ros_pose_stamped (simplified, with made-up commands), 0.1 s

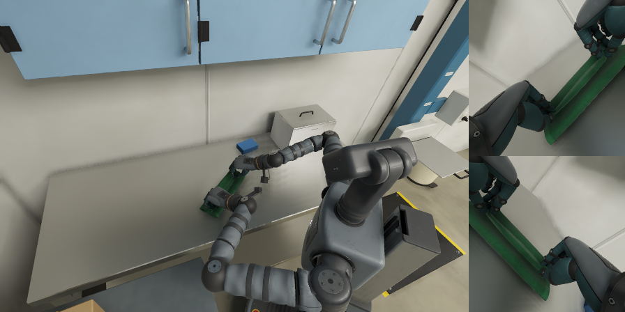R 467 -249 35, 34 -3 -94, 93 18 33, 0, tips 15 37 125, 21 53 126, 4 52 127, -13 47 122, -28 49 109. L 483 -69 34, 34 -3 -94, -88 34 -33, 0, tips 15 -34 124, 22 -50 125, 3 -48 126, -13 -47 121, -28 -49 110. Camera 229 466 860, 24 -69 -68, -92 -39 7
right_pose: {position: {x: 0.4674, y: -0.2485, z: 0.0347}, orientation: {x: 0.634, y: 0.754, z: 0.099, w: 0.141}}
right_gripper: {position: 0.0002}
right_thumb: {thumb_x: 0.0149, thumb_y: 0.0368, thumb_z: 0.1248}
right_index: {index_x: 0.0207, index_y: 0.0525, index_z: 0.1260}
right_middle: {middle_x: 0.0035, middle_y: 0.0515, middle_z: 0.1269}
right_ring: {ring_x: -0.0129, ring_y: 0.0472, ring_z: 0.1219}
right_little: {little_x: -0.0279, little_y: 0.0490, little_z: 0.1095}
left_pose: {position: {x: 0.4833, y: -0.0689, z: 0.0344}, orientation: {x: -0.565, y: 0.806, z: -0.112, w: 0.133}}
left_gripper: {position: 0.0000}
left_thumb: {thumb_x: 0.0152, thumb_y: -0.0339, thumb_z: 0.1245}
left_index: {index_x: 0.0216, index_y: -0.0495, index_z: 0.1254}
left_middle: {middle_x: 0.0028, middle_y: -0.0477, middle_z: 0.1261}
left_ring: {ring_x: -0.0129, ring_y: -0.0467, ring_z: 0.1212}
left_little: {little_x: -0.0280, little_y: -0.0489, little_z: 0.1096}

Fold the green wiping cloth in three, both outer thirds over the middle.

right_pose: {position: {x: 0.4649, y: -0.2484, z: 0.0360}, orientation: {x: 0.634, y: 0.754, z: 0.099, w: 0.141}}
right_gripper: {position: 0.0000}
right_thumb: {thumb_x: 0.0159, thumb_y: 0.0428, thumb_z: 0.1218}
right_index: {index_x: 0.0207, index_y: 0.0525, index_z: 0.1245}
right_middle: {middle_x: 0.0040, middle_y: 0.0535, middle_z: 0.1244}
right_ring: {ring_x: -0.0129, ring_y: 0.0547, ring_z: 0.1224}
right_little: {little_x: -0.0284, little_y: 0.0570, little_z: 0.1100}
left_pose: {position: {x: 0.4812, y: -0.0680, z: 0.0359}, orientation: {x: -0.565, y: 0.807, z: -0.112, w: 0.133}}
left_thumb: {thumb_x: 0.0157, thumb_y: -0.0414, thumb_z: 0.1220}
left_index: {index_x: 0.0211, index_y: -0.0525, index_z: 0.1249}
left_middle: {middle_x: 0.0039, middle_y: -0.0528, middle_z: 0.1251}
left_ring: {ring_x: -0.0129, ring_y: -0.0532, ring_z: 0.1217}
left_little: {little_x: -0.0285, little_y: -0.0564, little_z: 0.1096}
